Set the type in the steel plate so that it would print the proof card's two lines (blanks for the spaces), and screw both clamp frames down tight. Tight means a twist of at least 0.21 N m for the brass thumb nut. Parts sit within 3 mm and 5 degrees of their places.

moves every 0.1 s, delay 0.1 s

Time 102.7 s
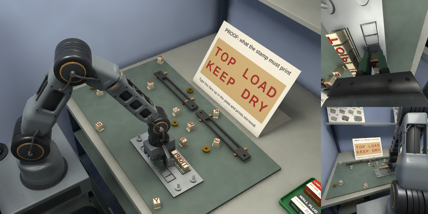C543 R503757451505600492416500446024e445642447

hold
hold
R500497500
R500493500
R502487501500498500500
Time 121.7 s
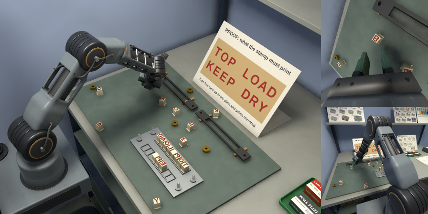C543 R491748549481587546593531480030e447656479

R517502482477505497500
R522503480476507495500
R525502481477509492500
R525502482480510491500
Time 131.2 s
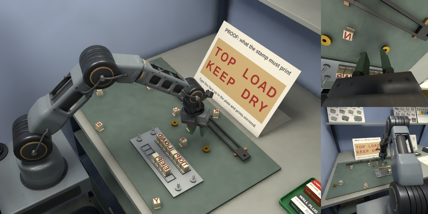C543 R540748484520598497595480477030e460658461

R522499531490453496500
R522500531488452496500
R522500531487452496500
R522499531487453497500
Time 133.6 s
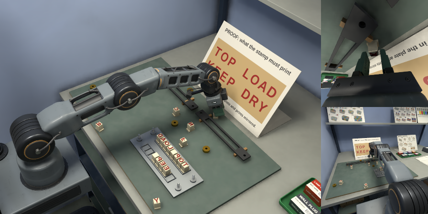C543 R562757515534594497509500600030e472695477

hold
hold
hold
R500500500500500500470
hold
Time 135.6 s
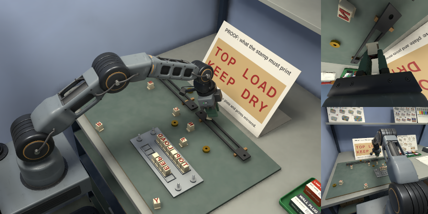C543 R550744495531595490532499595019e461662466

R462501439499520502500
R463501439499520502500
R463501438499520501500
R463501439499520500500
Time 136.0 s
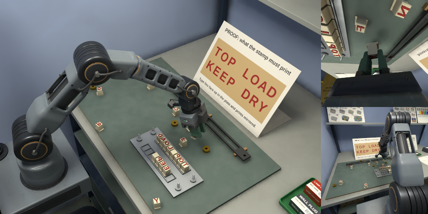C543 R533744469526595482559499581019e451648455

R463501440499520500500
R466501444498518500500
R471500450498516499500
R479500465498512499500
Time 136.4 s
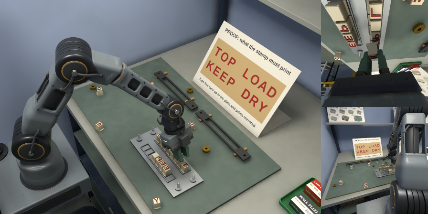C543 R518744443520594474579500562019e442640446

R488500481499507500500
R496501492
hold
hold
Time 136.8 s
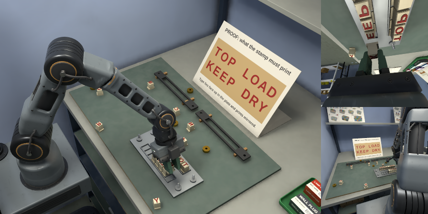C543 R513744436519594472584500554019e441639444

hold
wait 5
R500502500
R500505500499500500500
R500511500
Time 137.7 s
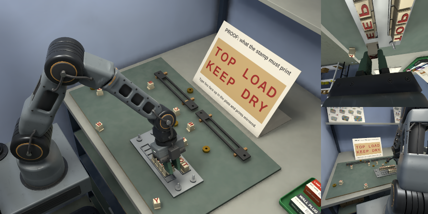C543 R513745436519594472584500554019e442640444

R500516500
R500516500
R500513499
R500510500
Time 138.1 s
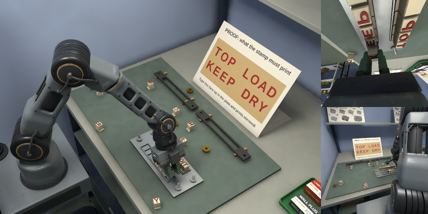C543 R513751436519594471584500554019e446642444

R500507500
R500505500
R500504500
hold
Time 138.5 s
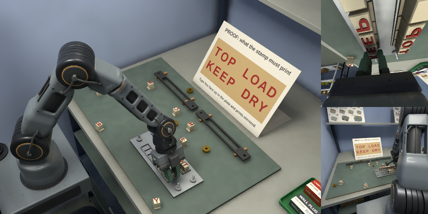C543 R513755436519594471584500554019e447643445

hold
R500501500500501500511
hold
hold
hold
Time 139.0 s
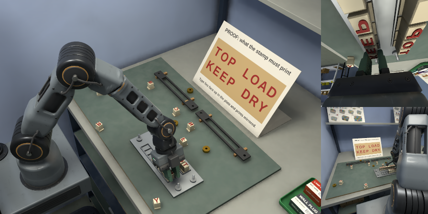C543 R513755436519594471584500554019e447643445

hold
hold
R500499500
R500496500
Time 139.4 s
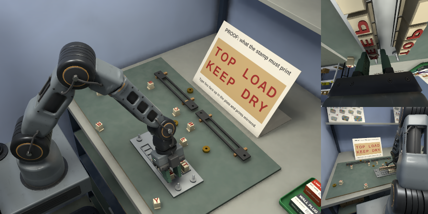C543 R513755436519594471584500554030e448644445

R500493500
R498488503500502500500
R495485508501506499500
R487489520504516496500
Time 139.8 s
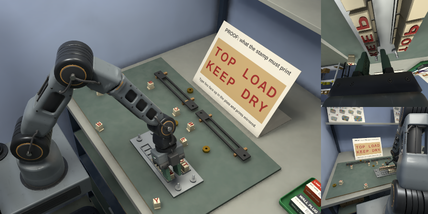C543 R512751437518594471586500551030e444641445

R479495533508526494500
R471499544510536493500
R466501551511542492500
R464501554511545491500
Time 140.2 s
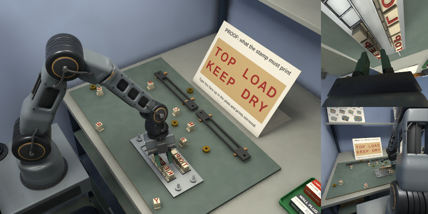C543 R502749453516595475599486509030e437638451

R464501554511546492500
R464501554511546493500
R464500555510546494500
R464500555510547495500
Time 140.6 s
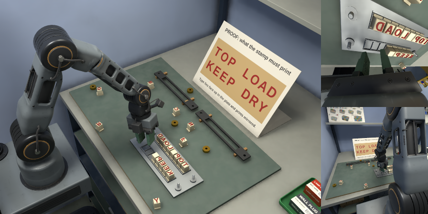C543 R486749477513597480578478441030e430637458

R464501555510547495500
R464501555509547496500
R464500556509547497500
R464500557508547498500
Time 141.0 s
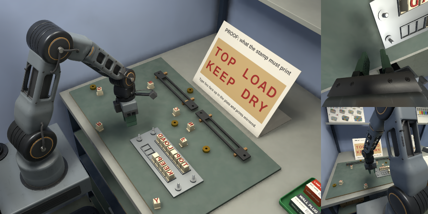C543 R471749502509599486517485403030e426638466

R464501556508547498500
R464501556507547498500
R464500556507547500500
R464500556507547501500
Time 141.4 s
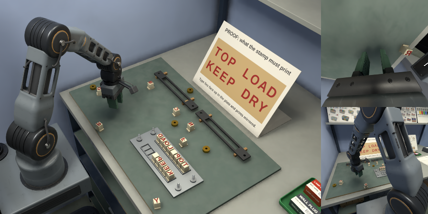C543 R455749526505600492448496415030e422641477

R465500555506546501500
R469500549504541501500
R475501540504534501500
R484501526503523501500
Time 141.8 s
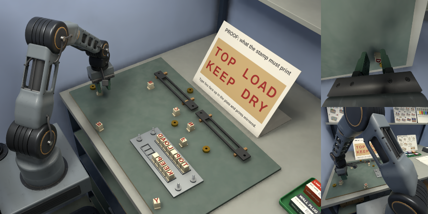C543 R440749549501600498407500464030e418647487

R492501514502512501500
R497501506
hold
R500500500500500500500
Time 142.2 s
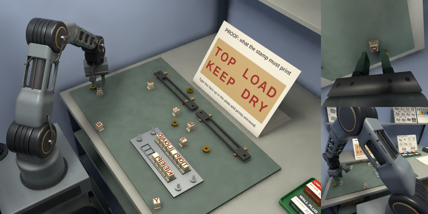C543 R437749554500600500402500480030e418648489

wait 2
R500501500
R500503500
R500508501
R500513501
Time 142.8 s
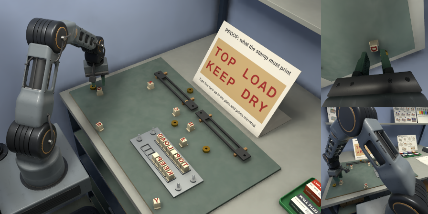C543 R437751555500600500402500480030e418649489

R500516501
R500516500
R500512499
R500508500
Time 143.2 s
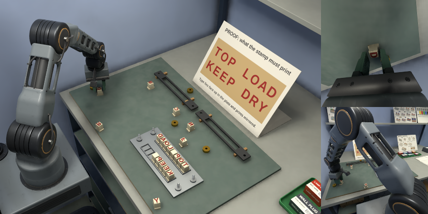C543 R437758555500600500402500480030e419652492

hold
hold
R500500500500499500470
hold
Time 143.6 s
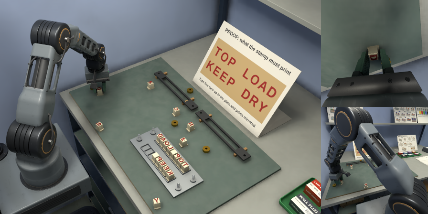C543 R437759555500600500402500479030e419652493

hold
hold
hold
hold
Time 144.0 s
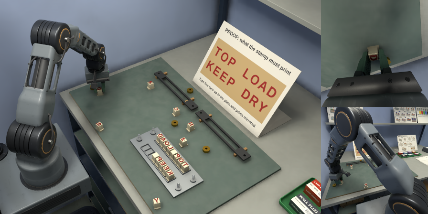C543 R437759555500600500402500479020e419652493

hold
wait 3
R501495499
R502487497
R507476488500499500500
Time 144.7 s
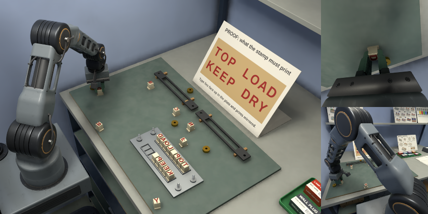C543 R437757555500600500402500479019e419651491

R514469478500498500500
R523475464500496500500
R531487453500494500500
R535495447500494500500
